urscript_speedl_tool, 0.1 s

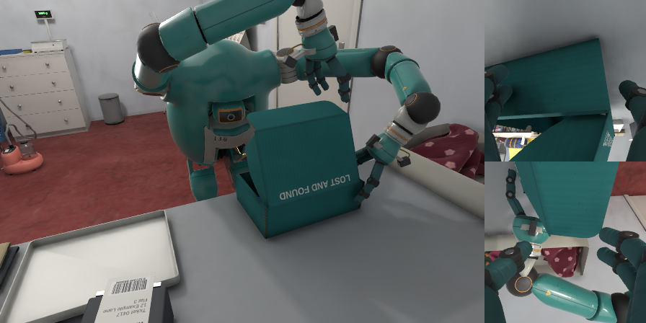R 200 170 674, 39 91 17, -37 -2 93, 70, tips 0 -44 146, 12 43 147, -12 42 147. L 263 402 640, -56 83 1, -2 0 -100, 116, tips 0 67 146, 12 -66 146, -12 -66 147. Base. Camera 1238, -2 46 89, 100 4 0

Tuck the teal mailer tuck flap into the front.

speedl(in_tool([0.032, -0.074, 0.038, -0.15, 0.04, 0.07]), a=5) # right
rq_move(122) # right
set_thumb([0.000, 0.034, 0.000]) # right
set_index([0.000, -0.034, 0.000]) # right
set_middle([0.000, -0.034, 0.000]) # right
speedl(in_tool([-0.008, -0.029, 0.004, -0.05, 0.00, -0.07]), a=5) # left
rq_move(20) # left
set_thumb([0.000, 0.000, 0.000]) # left
set_index([0.000, 0.000, 0.000]) # left
set_middle([0.000, 0.000, 0.000]) # left
set_base([0.000, 0.000, 0.00])
